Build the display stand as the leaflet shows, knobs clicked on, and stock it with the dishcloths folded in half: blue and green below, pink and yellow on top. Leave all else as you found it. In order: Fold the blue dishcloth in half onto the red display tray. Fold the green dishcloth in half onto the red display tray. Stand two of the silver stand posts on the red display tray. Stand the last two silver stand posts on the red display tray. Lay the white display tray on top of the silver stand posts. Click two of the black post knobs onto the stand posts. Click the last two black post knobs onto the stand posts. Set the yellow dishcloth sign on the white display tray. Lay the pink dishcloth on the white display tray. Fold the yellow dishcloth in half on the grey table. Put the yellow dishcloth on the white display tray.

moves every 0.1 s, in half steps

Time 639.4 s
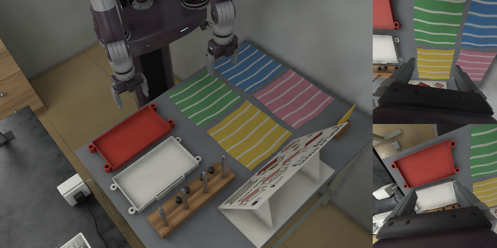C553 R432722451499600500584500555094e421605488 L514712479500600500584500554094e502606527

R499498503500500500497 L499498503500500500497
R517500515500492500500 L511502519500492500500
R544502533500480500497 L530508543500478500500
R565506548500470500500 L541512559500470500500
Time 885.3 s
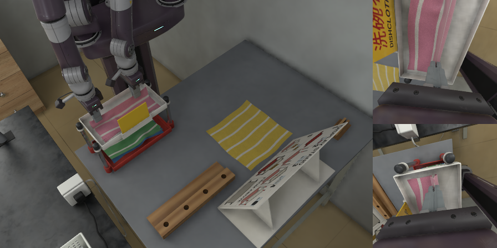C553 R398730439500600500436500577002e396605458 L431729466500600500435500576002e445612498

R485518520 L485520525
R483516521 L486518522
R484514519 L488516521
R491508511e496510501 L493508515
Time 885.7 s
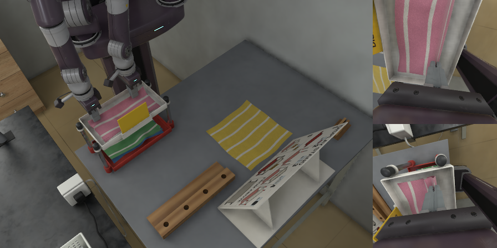C553 R395734443500600500436500577002e394608457 L428734470500600500435500576002e442614498

R498502504e498504504 Le496502498
Re498500504
hold
L502500503
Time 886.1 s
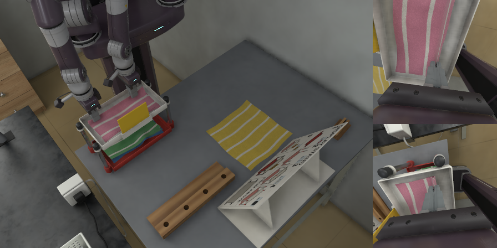C553 R395735443500600500436500577002e394608458 L427734471500600500435500576002e441614498

hold
R499498503500500500506 L502498503500500500510
L501498504500500500507
R498498504498500501509 L499498503500500500504
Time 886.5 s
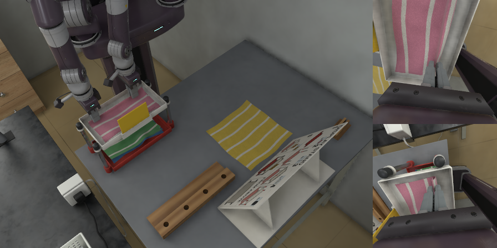C553 R394735443500600500436500577016e393608458 L427734471500600500435500576008e441614498

R499498506 L499498506
R497498507e497500507 L497498507500500500504
R496496508e496500508 L496496508
R494494512500500500503e494496509 L494494509
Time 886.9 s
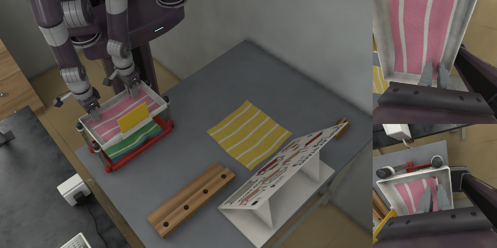C553 R394735444500600499436500577019e393608459 L426734472500600500435500576017e441614499

R494490512e494492509 L492490510
R494486512500500500504e494486512 L494486512500500500506
R495474511e494480523 L494474509
R496464508500500500505 L497464507500500500505
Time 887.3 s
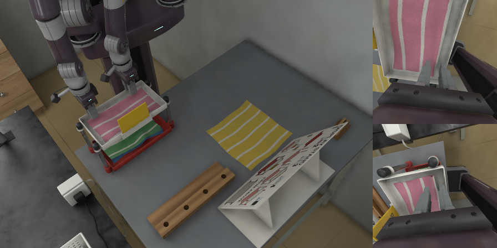C553 R392731446500600499436501577028e392605462 L425730474500600500435500576028e440611500

R499452506 L499452506
R501446504501500502510 L501446504500500500510
R503444501 L501444502
R505446497502500499509 L504446495500500500509
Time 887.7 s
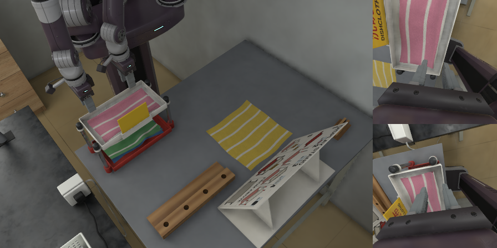C553 R392719446500600500436500577047e391597471 L425719474500600500435500576047e443604506

R512446492e500462522 L509446489e511484512
R515446487502500499509 L513446486500500500509
R519444482 L517444483
R519446482 L521448481
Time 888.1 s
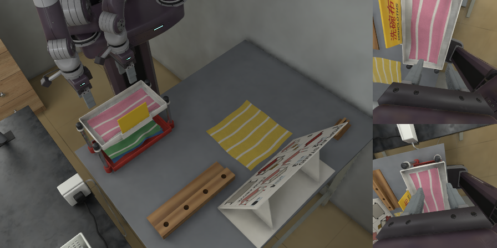C553 R395708443500600500436500577056e392590477 L428707470500600499435500576056e447597510

R514464488 L514466488
L505486497
hold
hold
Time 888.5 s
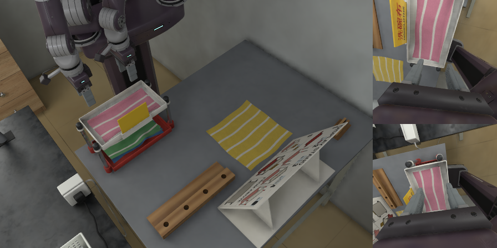C553 R396705441500600500436500577056e392588479 L429704469500600500435500576056e449596511

R539498507 L539500507
R577496513 L578498514
R595496517 L595498517
R593496516 L593500516
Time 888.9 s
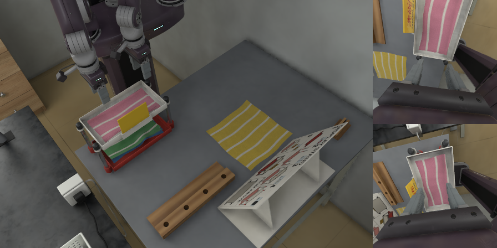C553 R411705443499600500436500577056e397588480 L444704471499600500435500576056e456593513

R588498515 L591500515502500499500
R584498512 L587498513
R584498512 L584498512
R584498512 L584498512
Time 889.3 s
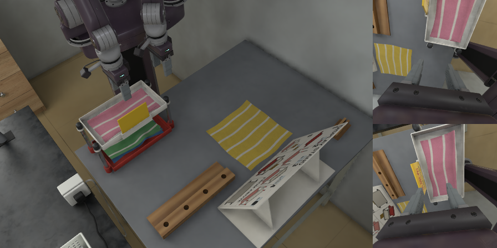C553 R429705445499600500436500577056e405590479 L462704473499600500435499576056e465592514

R583498511 L584500512
R580496510 L581500512
R577496510 L580500510
R576498511 L576498508
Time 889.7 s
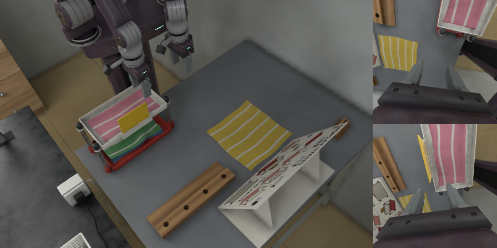C553 R445705447499600500436500577056e413592478 L479704475499600500435499576056e473591515

R575498509 L573498508
R572500506 L572500506
R569504505 L571504507
R568510507 L568512507
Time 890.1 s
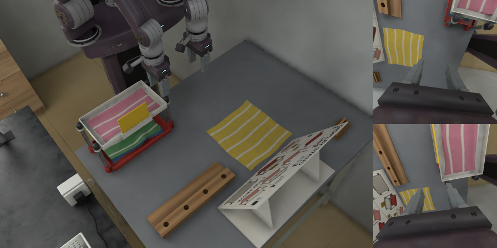C553 R461705448499600500436500577056e422595477 L494705476499600500435499576056e480592515

R567522505 L568524507
R566534503 L567534505
R566544503 L564544504
R563552503 L563554503
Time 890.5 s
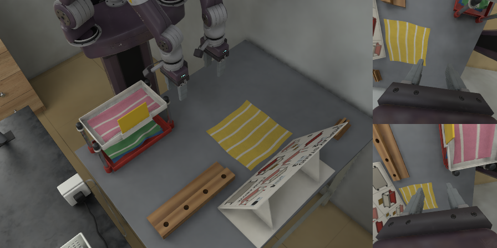C553 R474714449499600500436500577056e433603475 L508713477499600501435499576056e489597512

R560562502501498497500 L561564504
R560568502 L558570503
R557574502 L557574502
R556578500 L556578500
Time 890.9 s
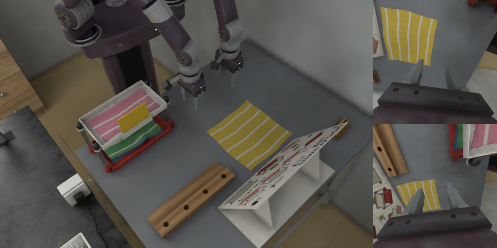C553 R487729449499600500435499576056e444617472 L521728477499600501435499576056e501609505

R555582498 L554582501
R550578499 L549578500
R530550501 L528550502
R508518502 L508518502
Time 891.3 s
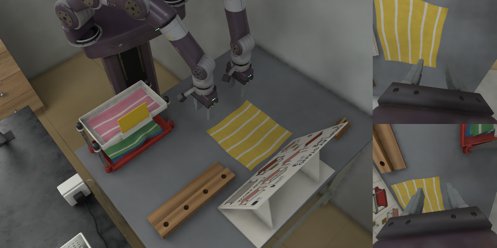C553 R496742448499600500435499576056e453632471 L529742476499600501435499576056e510622501

hold
hold
R497498499
hold
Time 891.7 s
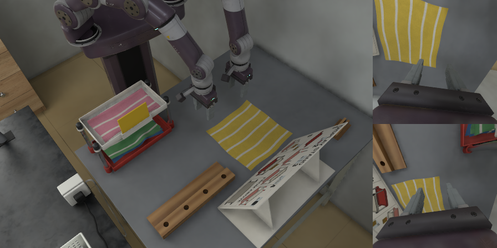C553 R495742448500600500435500576056e453632471 L529742477500600500435500576056e510622501

hold
R499498498 L499498498
R497498499
hold
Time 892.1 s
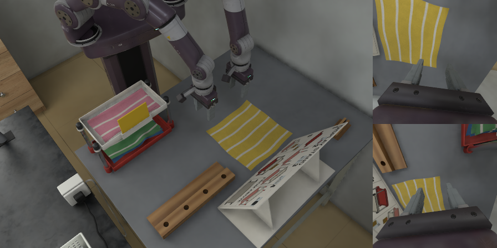C553 R495742448500600500435500576056e453632470 L529742476500600500435500576056e510622501

hold
hold
B503502500
B513509500
B527518500
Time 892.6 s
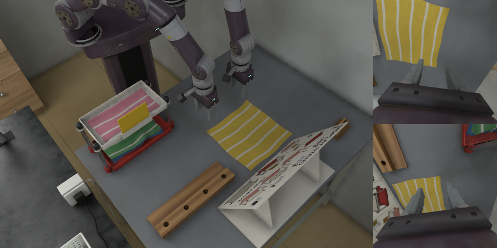C553 R497742448501600500435501576056e455632469 L530741476500600500435500576056e512623500

B538525500
B543529500
B543529500
B537524500
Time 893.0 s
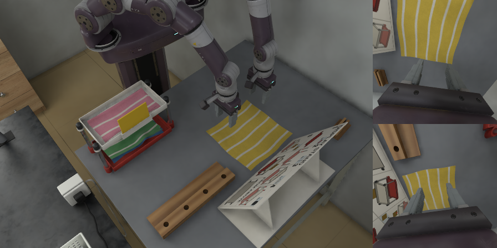C553 R517743438500600500435500576056e474632461 L551742466499600501435499576056e531623492

B525516500
B511508500
hold
L491494504499500498500
